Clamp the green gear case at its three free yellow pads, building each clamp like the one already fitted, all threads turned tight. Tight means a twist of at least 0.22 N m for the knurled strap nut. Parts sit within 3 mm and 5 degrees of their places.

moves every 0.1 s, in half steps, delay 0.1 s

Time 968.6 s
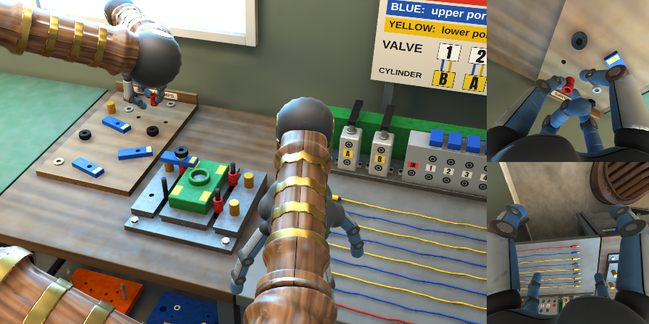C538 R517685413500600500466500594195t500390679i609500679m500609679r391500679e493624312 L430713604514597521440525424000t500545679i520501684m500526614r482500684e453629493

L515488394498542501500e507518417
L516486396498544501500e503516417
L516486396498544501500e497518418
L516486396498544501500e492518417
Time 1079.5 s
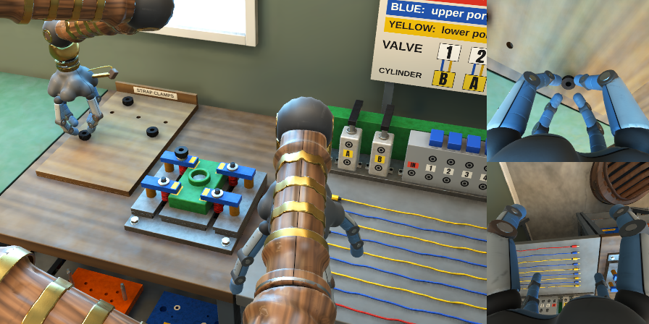C538 R517685414500600500466500594195t500390679i609500679m500609679r391500679e493624312 L381724586500600501585500447041t500530678i530500679m500470679r470500679e448611519

L497524497
L498528499e494514502
L498524499
L499514498
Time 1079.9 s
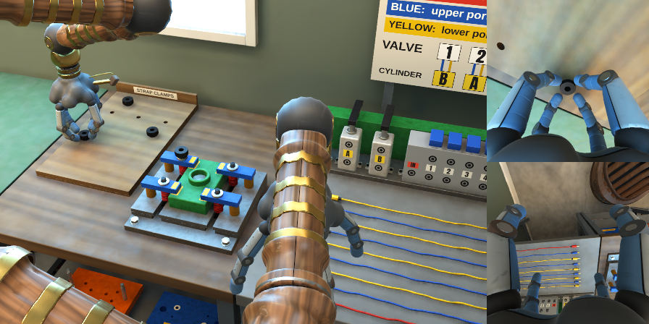C538 R517685414500600500466500594195t500390679i609500679m500609679r391500679e493624312 L381730585500600499585499447041t500530678i530500679m500470679r470500679e447613520

hold
hold
hold
L498498499t500496500i495500500m500505500r505500500
hold
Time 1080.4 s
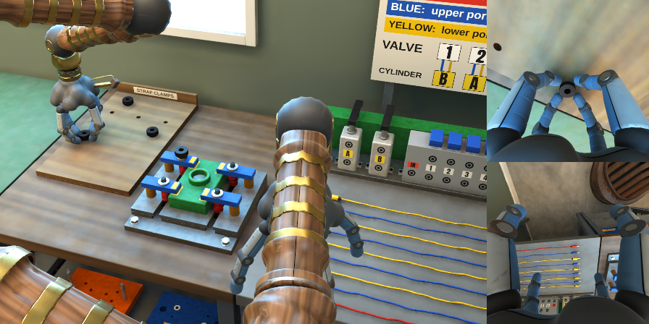C538 R517685414500600500466500594195t500390679i609500679m500609679r391500679e493624312 L381731585500600500585500447041t500530678i529500679m500470679r470500679e446614520

Lt500496500i495500500m500505500r505500500
Lt500496500i498500500m500505500r505500500
Lt500496500i501500500m500505500r501500500
Lt500497498i493500497m500506497r506500497
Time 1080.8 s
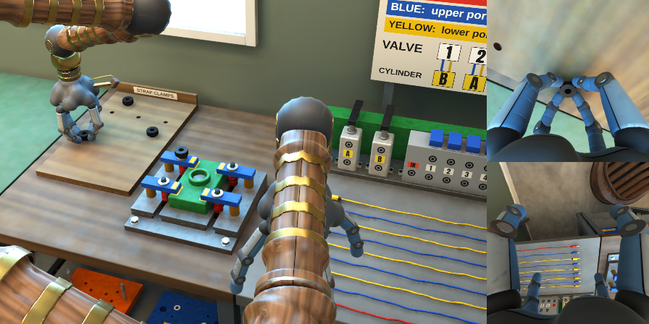C538 R517685414500600500466500594195t500390679i609500679m500609679r391500679e493624312 L381731585500600500585500447031t500526679i526500679m500475680r475500680e446614520

Lt500490494i482500491m500516491r517500491
Lt500487492i477500488m500521488r521500488
L499490498i479500489
L501474496m501520489r521499489
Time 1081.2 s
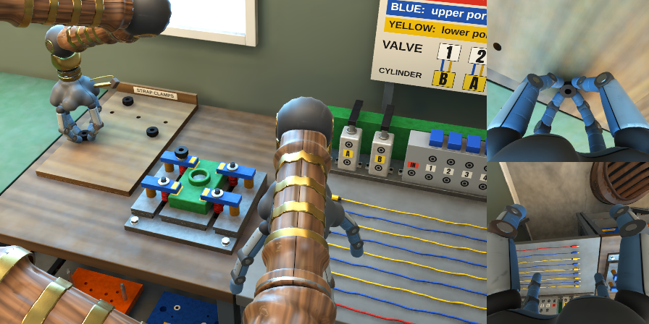C538 R517685414500600500466500594195t500390679i609500679m500609679r391500679e493624312 L381731585500600500585500447028t500524678i524499678m499477678r476501678e446614520

L512452491500498500500t500487493i479501488m501520488
L532432479500494500500i478501488m501521488r521499488e534448470
L555430465500484500500t500485492i476501486m501524486r524499486e543436453
L576446453500472500500t500483491i473501484m501526484r527499484e547438436
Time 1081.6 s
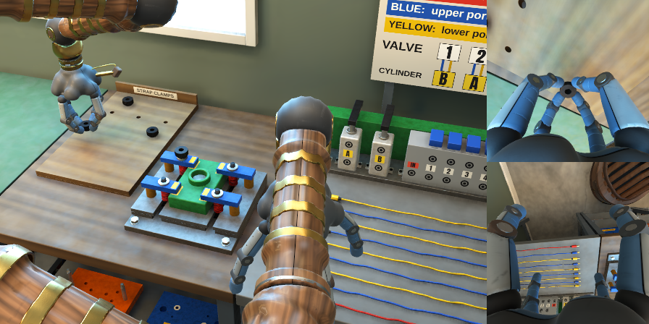C538 R517685414500600500466500594195t500390679i609500679m500609679r391500679e493624312 L386720583500600500587500450028t500524678i524500678m499477678r476501678e451608517

L589464445500464500500m501527484e546438426
L592476442498458501500
L592480442498454501500
L591482445500452500500
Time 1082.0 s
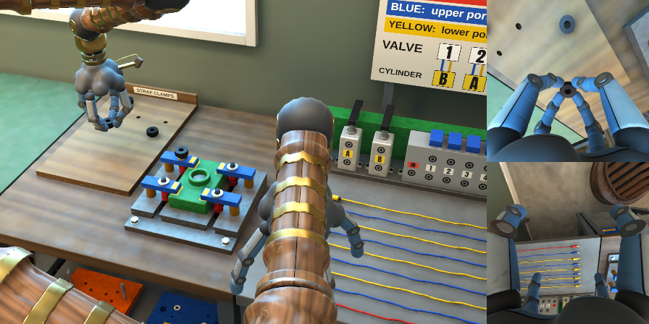C538 R517685413500600500466500594195t500390679i609500679m500609679r391500679e493624312 L406713571500600500597500477028t500524678i523500678m499477678r476501678e461594501

L593482446500448500500e524446425
R498498499 L593482444498446499500e518438435
L593482444498446499500e514442434
L593482444500446500500e510454429
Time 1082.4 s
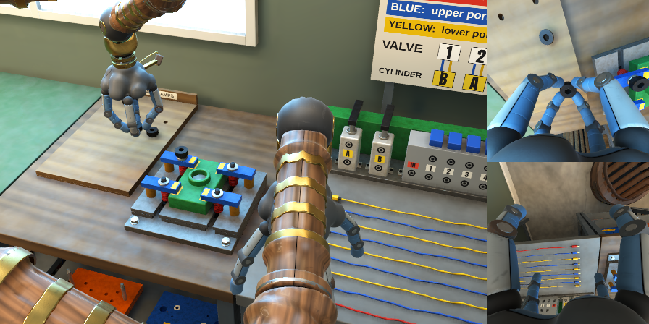C538 R517685413500600500466500594195t500390679i609500679m500609679r391500679e493624312 L427709559500600500599500516028t500524678i523500678m499477678r476501678e466582485

L593480444500444500500e507454432
L593480444500444500500e503456435
L591482445500446500500e500464438
L591484447499448498500
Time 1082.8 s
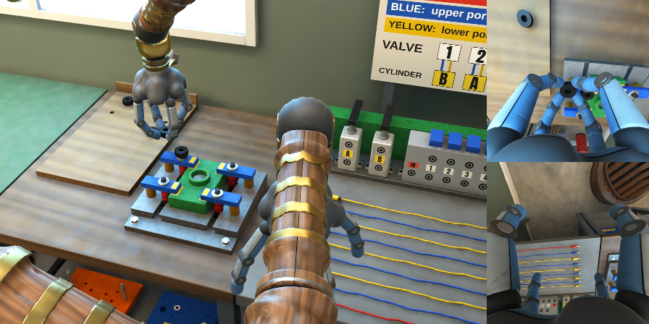C538 R517685413500600500466500594195t500390679i609500679m500609679r391500679e493624312 L448706547500600500584500555028t500524678i523500678m499477678r476501678e468571470

L593480446499448498500
L593482444498452501500
L591484447500456500500e496494445
L591490447499458498500e495498452
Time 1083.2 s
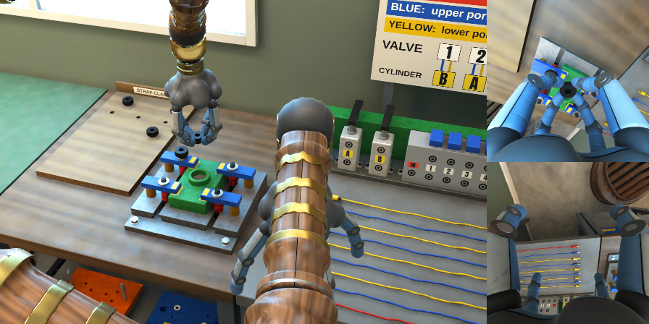C538 R517685413500600500466500594195t500390679i609500679m500609679r391500679e493624312 L469702535500600500558500582028t500524678i523500678m499477678r476501678e467566456

L582506451499466498500t500483490i473502484m502526484r527498484e498528453
L563528463500478500500e499560459
L539538477500488500500e502560477
L516534492
